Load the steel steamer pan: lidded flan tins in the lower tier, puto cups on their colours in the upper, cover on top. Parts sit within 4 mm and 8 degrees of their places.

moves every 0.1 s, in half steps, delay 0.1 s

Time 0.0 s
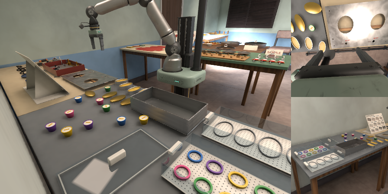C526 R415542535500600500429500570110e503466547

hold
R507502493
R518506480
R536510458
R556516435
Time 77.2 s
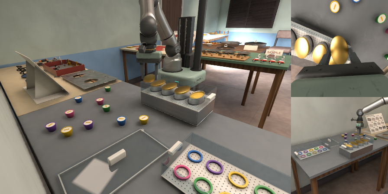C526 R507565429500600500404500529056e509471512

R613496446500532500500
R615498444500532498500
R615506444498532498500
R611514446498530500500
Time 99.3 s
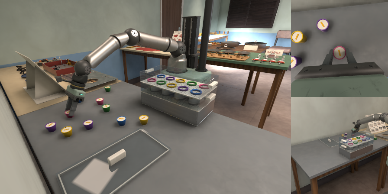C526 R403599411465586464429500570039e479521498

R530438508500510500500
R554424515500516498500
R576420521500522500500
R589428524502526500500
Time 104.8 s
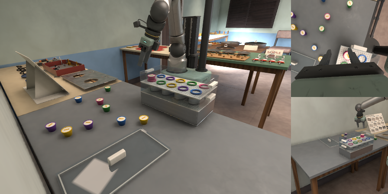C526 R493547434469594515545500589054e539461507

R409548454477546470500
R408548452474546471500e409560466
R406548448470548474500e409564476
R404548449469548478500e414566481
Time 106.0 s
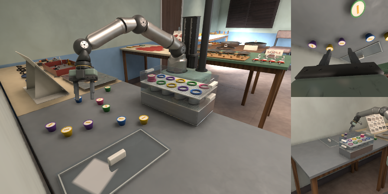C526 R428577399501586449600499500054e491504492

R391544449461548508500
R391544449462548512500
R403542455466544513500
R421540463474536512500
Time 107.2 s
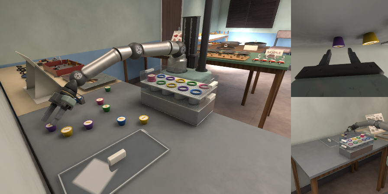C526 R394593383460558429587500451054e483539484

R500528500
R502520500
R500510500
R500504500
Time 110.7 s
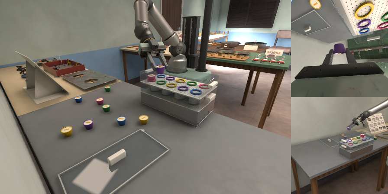C526 R515544401531557424593500537039e502473529

R605540515502492500500
R568566511500494500500
R527578505
R508562500
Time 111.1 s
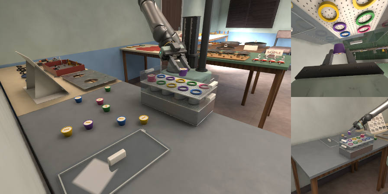C526 R540551405535557426591500542039e501473525

R502538502
R500518502
hold
hold
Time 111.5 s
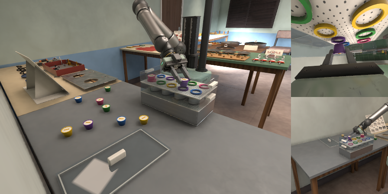C526 R541561405535557426590500543039e494481522

hold
R500506500
R500514500
R500516500
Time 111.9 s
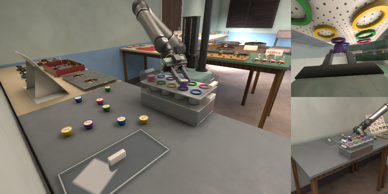C526 R541562405535557426590500543039e494481521

R498514500
R498512500
R500508500
hold
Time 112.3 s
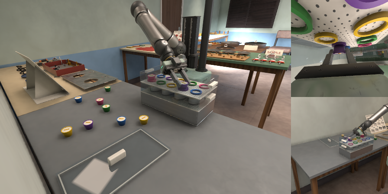C526 R541565405535557426590500543039e491484520

R500500500
hold
hold
R500500500500498500507
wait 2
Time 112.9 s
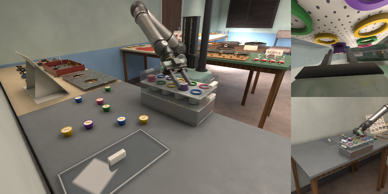C526 R541565405536557426590500543046e491484520

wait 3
R500484500
R498462500
R491432498500502500500
R478416494500506500500
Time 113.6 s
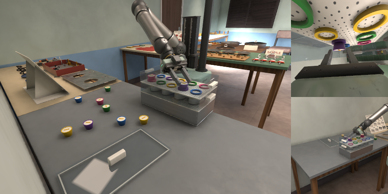C526 R541561405536557426590500544046e494481522

R444438485502512500500e548458523
R407476476504518501508e521484504
R386510471504522501500e499504486
R386532471502524502500e485516475
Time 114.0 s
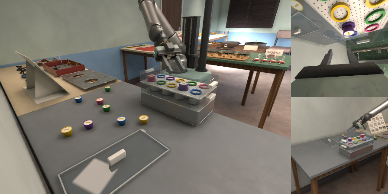C526 R529549402529559424594499535055e504472526

R386544471502524502500
R386544473504524501500
R386542473504524501500
R386542473504522501500
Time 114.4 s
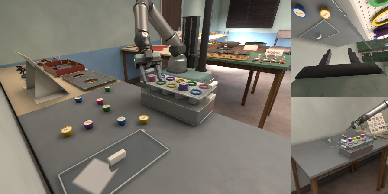C526 R503557395515561422598499518054e500476519

R386542473504522501500
R388542472504524501500
R388542472504524501500
R386542473504524501500
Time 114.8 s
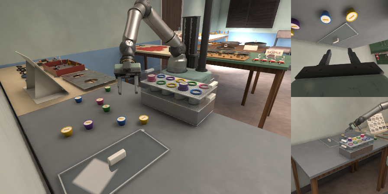C526 R481565390503563423600499503054e497483510

R386542473504524501500
R386542475504524501500
R386544475504524499500
R388544472504524499500e489572439
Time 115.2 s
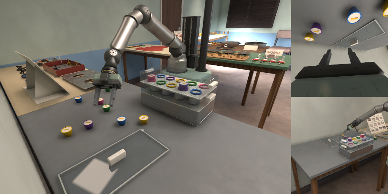C526 R453576383488566426599500483054e496493496

R390546474504524501500e491580438
R391546476502524500500e495592438
R407542476502520500500
R427540482502516500500
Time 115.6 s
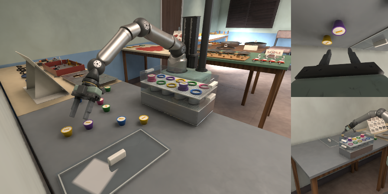C526 R428586377476568431594500466054e494510483

R455530489500510500500
R476524495500506500500
R489512498
hold
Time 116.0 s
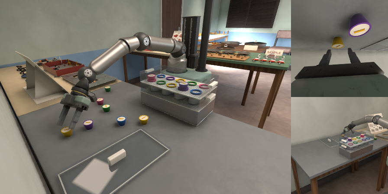C526 R417592374471569434591499459054e493526476

hold
hold
R500512500
R500524500
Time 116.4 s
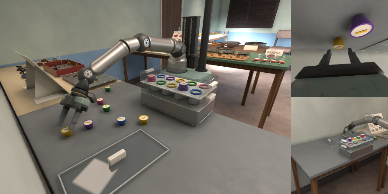C526 R416593374470569434591500458054e493527476

R498526500
R498520500
R500512500
hold
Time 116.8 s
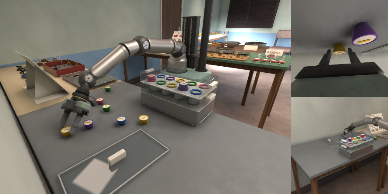C526 R416599374470569434591500458054e493530476

hold
hold
R500500500500500500483
hold
hold
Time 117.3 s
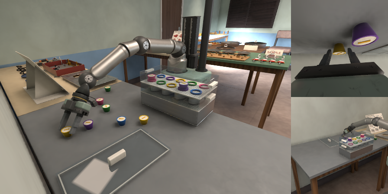C526 R416599374470569434591500458053e493530476

hold
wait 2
R500482500
R502460500
R509426502500496500500
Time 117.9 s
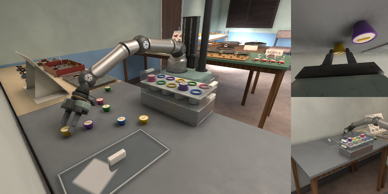C526 R416596374470569434591500458040e493529476

R518402507500490502500
R538390515500482500500
R557394521500472500500
R579408528500460500500
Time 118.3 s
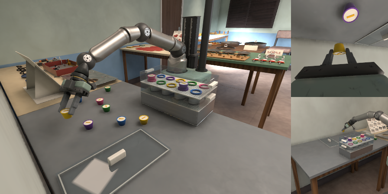C526 R423574376477569431595500468040e495514480

R599426537502450500500
R613444542502444498500
R620458545500440498500e495446566
R622470546500440498500e494458560
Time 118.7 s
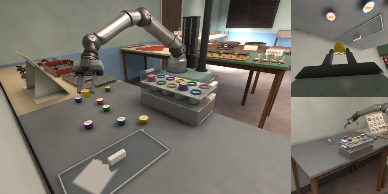C526 R445559385504569428600500505040e496495494

R622478548500438498500
R623482550500438500500
R621484553500438500500
R623482552502438498500
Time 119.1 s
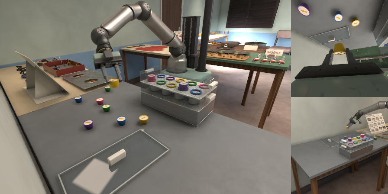C526 R471554396535569437587501549040e496486505

R622484554502438498500
R620482555502438498500
R616482556502438498500e512486508
R616484556500438498500e513486503
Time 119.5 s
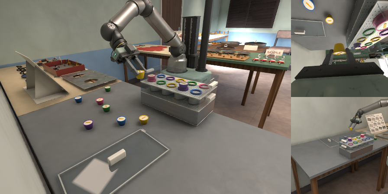C526 R498550408560569460556500583040e500481509

R616486558500438498500e520484498
R616488558502438500500e523486493
R614496558502440500500e522490489
R612510558502440498500e519494484
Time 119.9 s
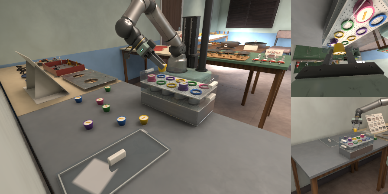C526 R520547420571569486519500598040e504477509

R605526554500442498500e515500474
R578546541500456500500e505510473
R548560527502472500500
R523552512502486500500
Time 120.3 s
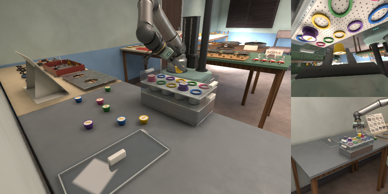C526 R543555432570569517476500597040e507476505

R509534502500496500500
R500516502
hold
hold
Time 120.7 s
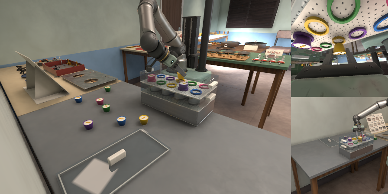C526 R545561433569569520472500596040e506479502

hold
R500506498
R500514498
R500516500
R500514500
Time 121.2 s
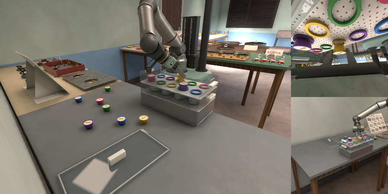C526 R545563433569569520472500596040e506480501

R500512500
R500508500
R500504500
hold
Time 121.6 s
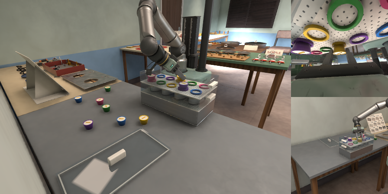C526 R545565433569569520472500596040e505481500

hold
R500500500500500500507
hold
hold
hold
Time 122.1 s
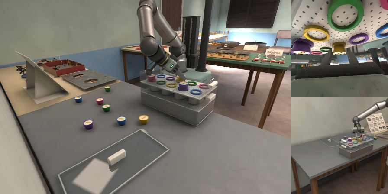C526 R545566433569569520472500596047e505481500

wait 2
R500482500
R495460497498498502500
R478438482496492511500
R454430467494486520508
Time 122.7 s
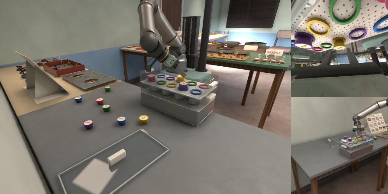C526 R543559432568571521471500596047e506479501

R427452444488478531500
R405482428484472540500e510526449
R395498418481470545500e507534443
R393506416476468544500
